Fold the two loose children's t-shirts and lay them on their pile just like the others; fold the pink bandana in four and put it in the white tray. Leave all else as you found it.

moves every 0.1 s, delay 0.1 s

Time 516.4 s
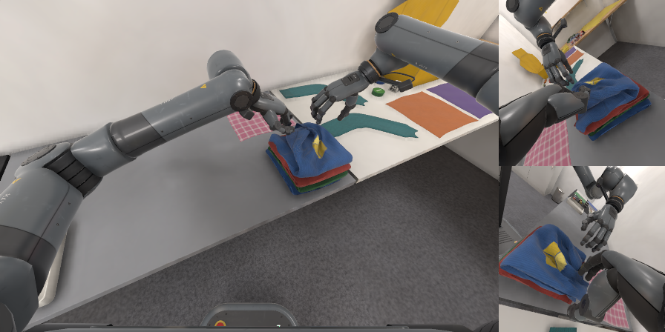C550 R562591376492599509401493485060t517509623i527585625m506585624r484585621e598535293 L515592356504600502409504459000t552421588i527417628m506427618r484418618e417567300 E500550

Lt483520494i499511497
Lt492505495
Lt498502499i500502499r500500495
R502499499499500499500 L502499501t498501498i500504499r500499496
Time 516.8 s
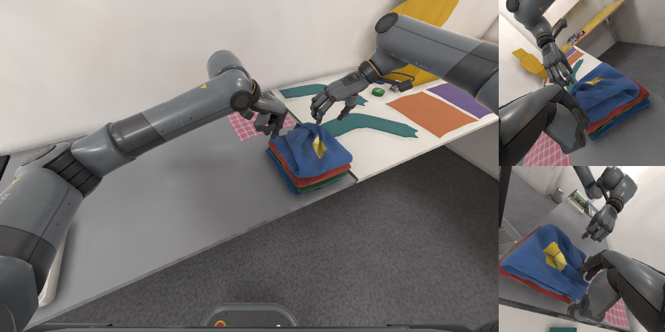C550 R562591376492599509401493485060t517509623i527585625m506585624r484585621e598535293 L515592356504600502409504459000t526454582i524451624m506456576r487461571e417567300 E500550

R504497497 L505498502499502501500i500504499
R506496496499500500500 L509498503499504502500i500503499
R508495495499500501500t500501500i500499500r500499500 L512497504499505502500i500501500
R510493493499500501500 L516496505499506502500
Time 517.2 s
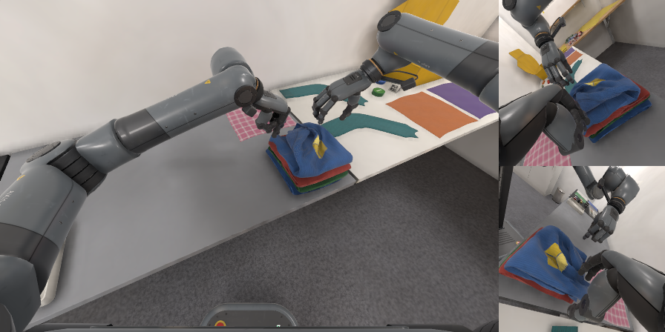C550 R564590375492599508401494485060t517509623i527585625m506585624r484585621e599534292 L517592357502600501408502461000t524456580i523453624m506456575r487460567e420566301 E500550

R511492492498500501500 L518496506499507503500
R511493492 L519497506499508503500
R511494493498500501500 L519499507498509503500
R510495493 L519500507498509503500
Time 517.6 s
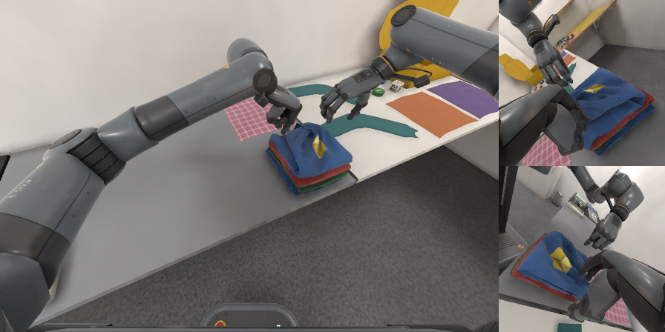C550 R568587371491599506401492485058t517510623i527584625m506585624r484584621e602533290 L524590359498600499404498471000t524456580i523453624m506456575r487460567e430562305 E500550

R509496493498500501500 L520501506499508502500
R508496493 L520501506499508501500
R508496494498500500500 L519501506499508501500
R507496494498500500500 L519502505499508502500
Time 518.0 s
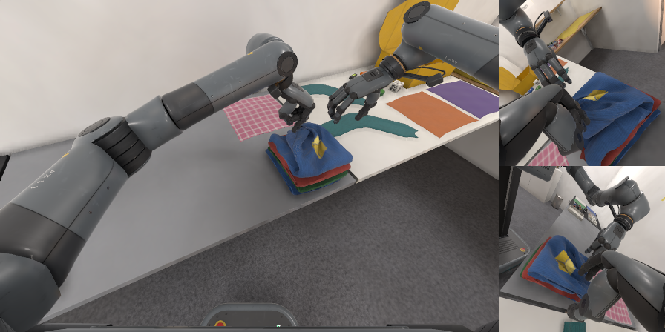C550 R572585369490599503402490485058t517510623i527584625m506585624r484584621e604533288 L532591361495600497402494482000t524456580i523453624m506456575r487460567e443558308 E500550

R506497495 L519504505499508502500
R505498496499500501500 L518504505499507501500
R504499496 L515503503500506501500
R503499497499500500500 L511503502500504501500
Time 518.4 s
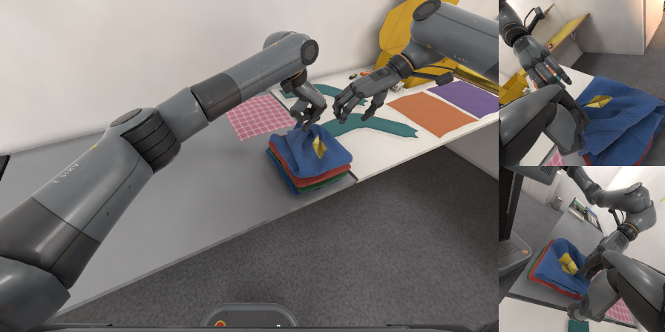C550 R575584366489599501402490486058t517510623i527584625m506585624r484584621e605532286 L541592364492600495400491496000t524456580i523453624m506456575r487460567e457553308 E500550

R502499498499500500500 L508502502500503501500
L504501501
hold
hold
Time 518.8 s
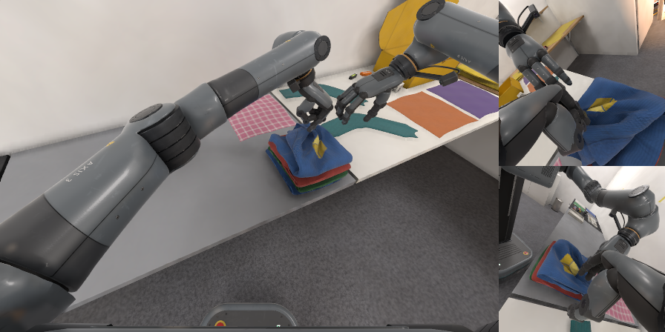C550 R576583365489599500402489486058t517510623i527584625m506585624r484584621e605532286 L545593365490599496401490501000t524456580i523453624m506456575r487460567e465551306 E500550

hold
hold
L501501499
L502503499
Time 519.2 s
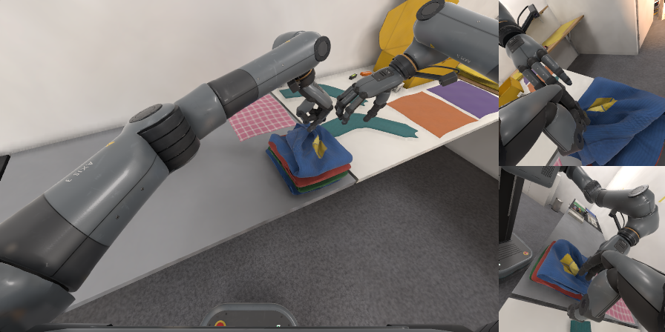C550 R576583365489599500402489486058t517510623i527584625m506585624r484584621e606532286 L545593365490599496401490501000t524456580i523453624m506456575r487460567e465551306 E500550

L503505499
L503507498500501499500
L502509498
L501510498
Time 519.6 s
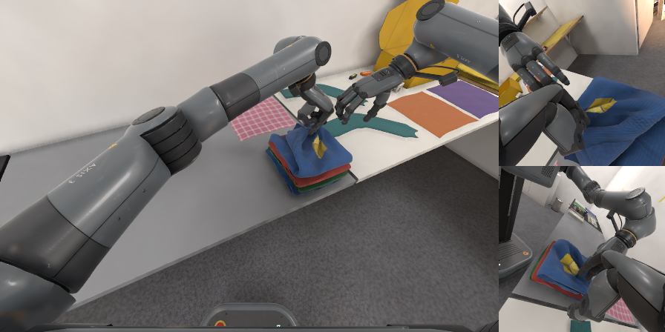C550 R576583365489599500402489486058t517510623i527584625m506585624r484584621e605532286 L546596364491599496400491502000t524456580i523453624m506456575r487460567e465552306 E500550

L498510499
L496510499
L493507500500499500500
L491502501500497499500
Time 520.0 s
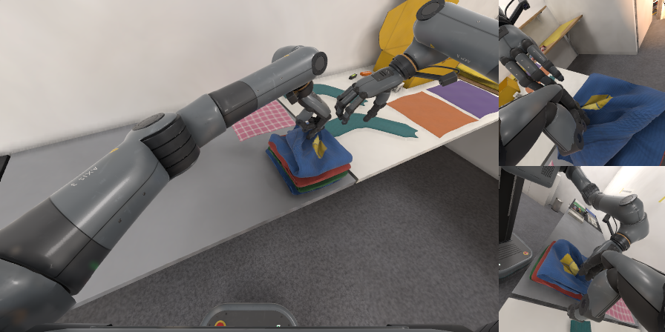C550 R576583365489599500402489486058t517510623i527584625m506585624r484584621e605532286 L545600364491599496400491502000t524456580i523453624m506456575r487460567e464555306 E500550

L490499501500497499500e483503503
Re499496500 L489499501501497499500e481502504
L487499501501497499500
L486499501501497499500
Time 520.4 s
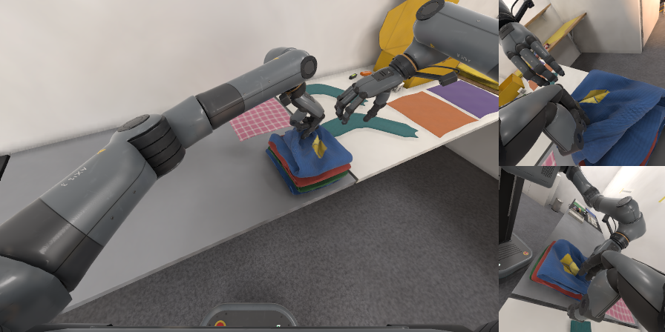C550 R576583365489599500402489486058t517510623i527584625m506585624r484584621e605532286 L540600364492600496400492497000t524456580i523453624m506456575r487460567e457556307 E500550

L487499500500497499500
L488499500500497499500
L488499500501497498500
L488498499501498498500
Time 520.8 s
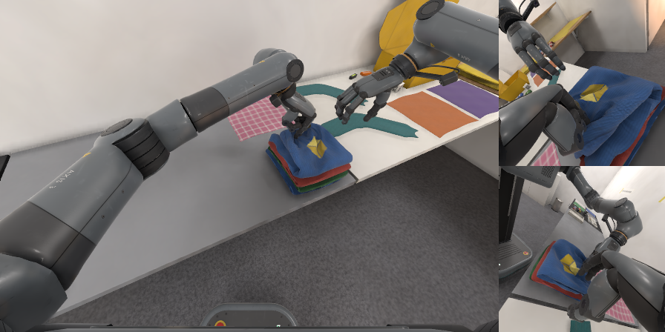C550 R576583365489599500402489486058t517510623i527584625m506585624r484584621e605531286 L535600365494600497400494493000t524456580i523453624m506456575r487460567e449559308 E500550

L488498499501497498500
L488498499501497498500
L488498499501497498500
L489497499501498498500
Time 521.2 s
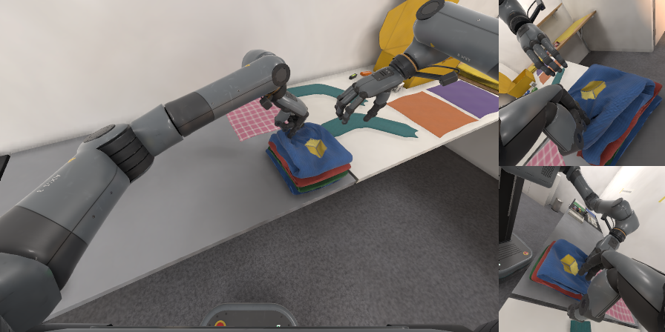C550 R576583365489599500402489486058t517510623i527584625m506585624r484584621e605531286 L530599364498600498401497488000t524456580i523453624m506456575r487460567e441561307 E500550

L490497499500498499500
L491498499500498499500
L494499499
L496499499500499499500
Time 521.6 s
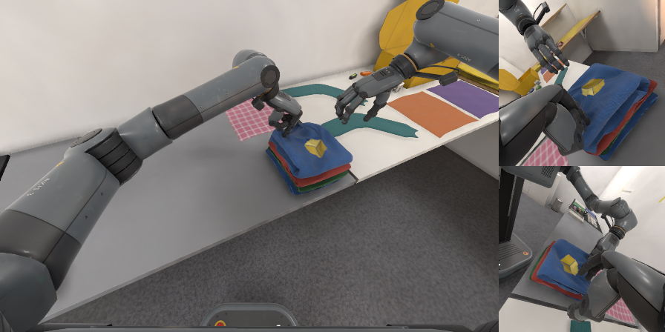C550 R576583365489599500402489486058t517510623i527584625m506585624r484584621e605531286 L526598364500600499401499485000t524456580i523453624m506456575r487460567e435563306 E500550

hold
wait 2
L500500500
L498503499
L495506498
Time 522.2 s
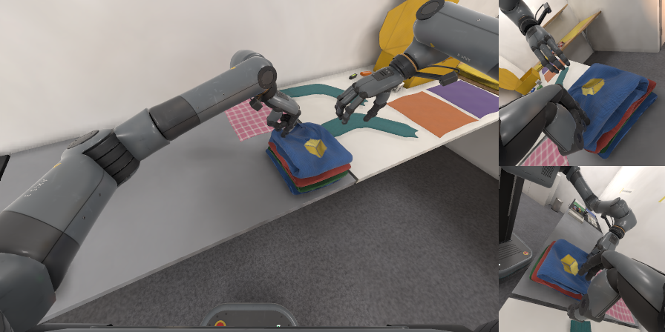C550 R576583365489599500402489486058t517510623i527584625m506585624r484584621e605531286 L525598364500600499401500484000t524456580i523453624m506456575r487460567e434563306 E500550

L493508498
L493509498
L496507498
L498504499
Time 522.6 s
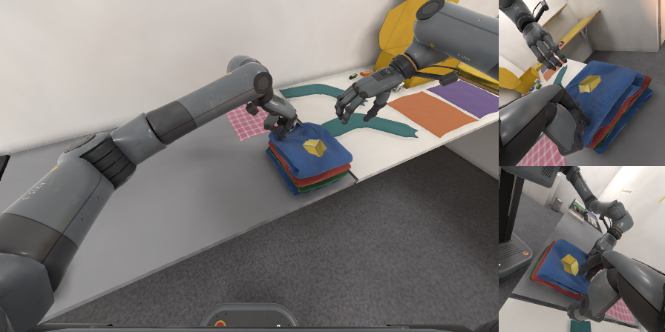C550 R576583365489599500402489486058t517510623i527584625m506585624r484584621e605531286 L523601363500600499401500484000t524456580i523453624m506456575r487460567e431566305 E500550

L499502500
L499502500
L499502500
L499502500
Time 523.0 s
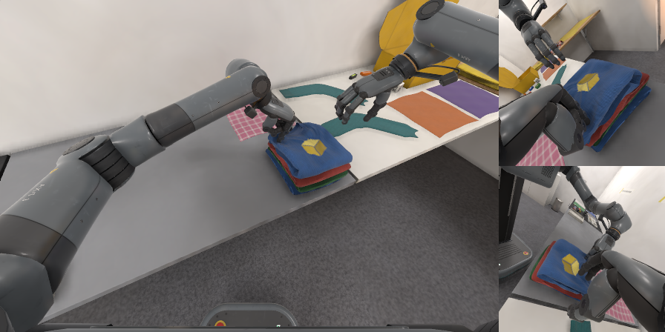C550 R576583365489599500402489486058t517510623i527584625m506585624r484584621e605531286 L522602363500600499401500484000t524456580i523453624m506456575r487460567e431566304 E500550

hold
hold
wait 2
R500500499 L500495500
R500501498 L500490499
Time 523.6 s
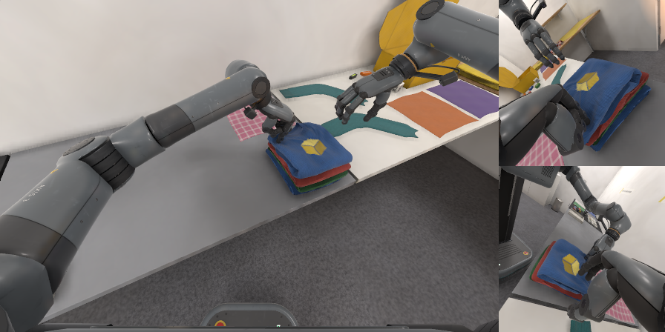C550 R576583365489599500402489486058t517510623i527584625m506585624r484584621e605531286 L522603363500600499401500484000t524456580i523453624m506456575r487460567e431566304 E500550

R499501496500499500500 L500485499
R499502495501498499500 L501483498
R500503494501498499500 L501482497501500500500
R500504492501498499500 L502483495501499499500
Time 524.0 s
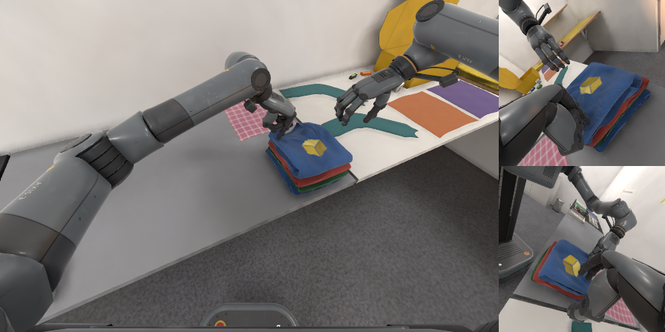C550 R576584364489599501402490484058t517510623i527584625m506585624r484584621e606531285 L522597363500600499401500484000t524456580i523453624m506456575r487460567e431564305 E500550

R500504492500497499500 L503488491502495498500
R500505492500496499500 L503492487503492497500
R501506491500496499500 L505495481504491496500
R501507490499497498500 L507496476504491496500
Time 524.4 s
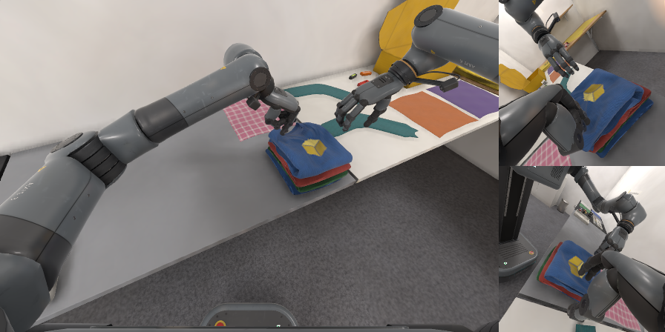C550 R576586361491600501402491480058t517510623i527584625m506585624r484584621e608531283 L523592359503600503403503478000t524456580i523453624m506456575r487460567e427564304 E500550

R501507490499497498500 L509497472504491496500
R501508490500496499500 L509498471503491496500
R501508490500496499500 L509500473503492497500
R500508490499497498500 L510501476503493498500
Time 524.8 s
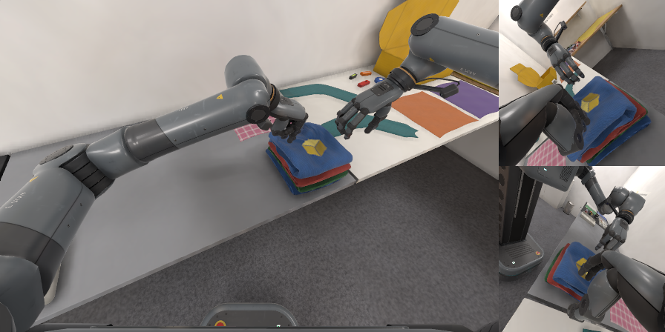C550 R576589356493600500404493475058t517510623i527584625m506585624r484584621e610532281 L527590348508599509407511465000t524456580i523453624m506456575r487460567e421569301 E500550

R500508491499497498500 L510503477502496498500
R500509492 L509505479500499499500
R500508493500499499500 L508507482
R500506493500498499500 L507507486e503502500
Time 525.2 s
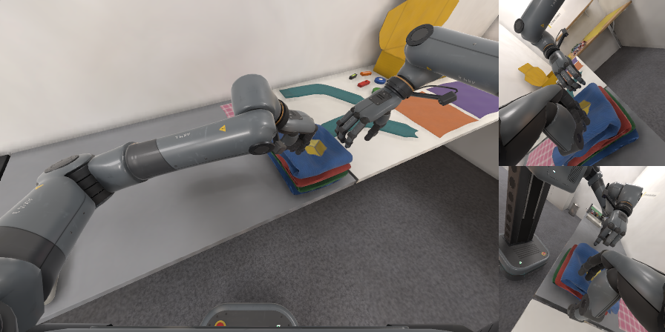C550 R577592353496600499404495471058t517510623i527584625m506585624r484584621e611532279 L531591339510599513410515459000t524456580i523453624m506456575r487460567e421573299 E500550

R500504495 L505506489
R499503497 L503504493
L501502496
hold
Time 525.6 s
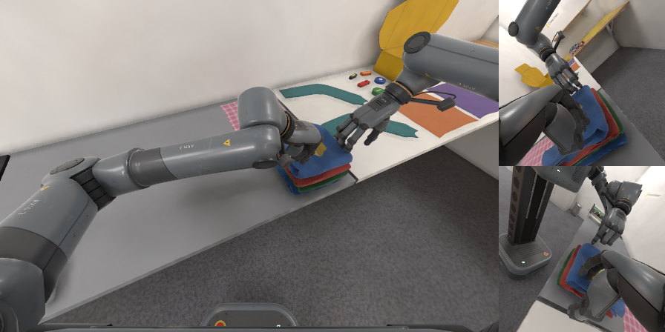C550 R576595350497600499405496469058t517510623i527584625m506585624r484584621e612532278 L533594333510599512410514459000t524456580i523453624m506456575r487460567e422574299 E500550

L500500500
R500500500
R500501500 L500501500
R500506499 L501507500
R500511498 L501515500
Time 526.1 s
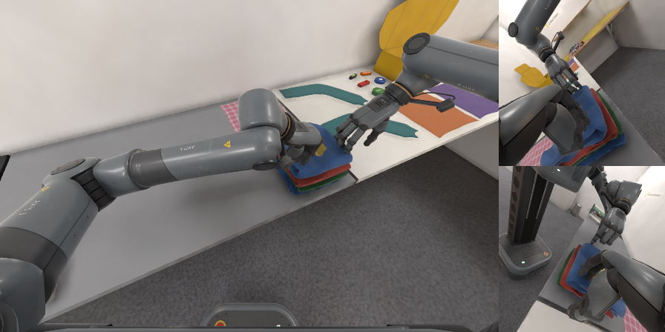C550 R577596350497600499405496469058t517510623i527584625m506585624r484584621e612532278 L534595333510599512410514459000t524456580i523453624m506456575r487460567e422575299 E500550

R501513498 L501518500
R501514498 L501518500
R500514499 L501517500
R500513499 L501517500
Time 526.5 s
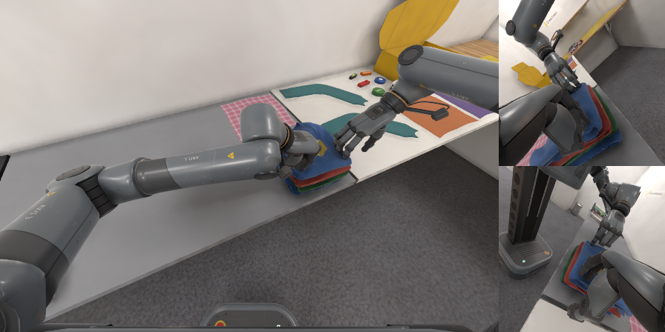C550 R577602349496600499405496469058t517510623i527584625m506585624r484584621e613534278 L534602333510599512410514459000t524456580i523453624m506456575r487460567e422578297 E500550

R500509499 L501512500
L500506500
L499503500
L499503500
